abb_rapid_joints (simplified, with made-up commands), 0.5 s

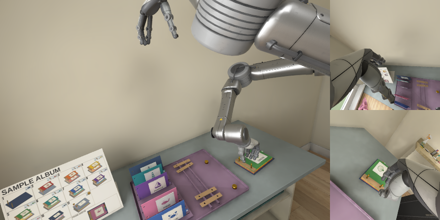R joints 82 26 -105 94 -85 93 21, 428 -101 96, 2 -1 -100, -45 -89 0, 27, tips 15 29 134, 25 72 135, 7 72 136, -11 73 132. L joints 113 43 -58 80 80 -101 59, 691 74 706, 0 0 -100, -100 0 0, 104, tips 9 10 133, 25 -112 135, 6 -113 135, -11 -113 131. Torso joints 811. Base. Camera 379 609 690, 51 -77 -38, -86 -48 -18
T_ROB_R: MoveAbsJ [82.3,26.3,-104.6,94.3,-85.4,92.8,20.7], v10, fine, tool0;
T_ROB_R: g_MoveTo 27.0;
T_ROB_R: Set_thumb [15.0,28.8,133.8];
T_ROB_R: Set_index [25.2,71.9,135.4];
T_ROB_R: Set_middle [6.7,72.0,135.6];
T_ROB_R: Set_ring [-11.5,73.1,131.6];
T_ROB_L: MoveAbsJ [112.9,43.1,-58.2,79.5,80.1,-101.0,59.3], v10, fine, tool0;
T_ROB_L: g_MoveTo 103.7;
T_ROB_L: Set_thumb [8.8,9.9,133.1];
T_ROB_L: Set_index [24.9,-112.4,134.9];
T_ROB_L: Set_middle [6.5,-112.6,135.3];
T_ROB_L: Set_ring [-11.3,-113.2,131.3];
Set_torso [810.7];
Set_base [0.0,0.0,0.0];

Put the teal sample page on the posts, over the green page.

T_ROB_R: MoveAbsJ [90.7,21.2,-104.3,86.1,-98.6,89.9,2.7], v300, fine, tool0;
T_ROB_R: g_MoveTo 27.1;
T_ROB_R: Set_thumb [15.2,28.9,133.8];
T_ROB_R: Set_middle [6.7,71.7,135.6];
T_ROB_R: Set_ring [-11.5,73.3,131.6];
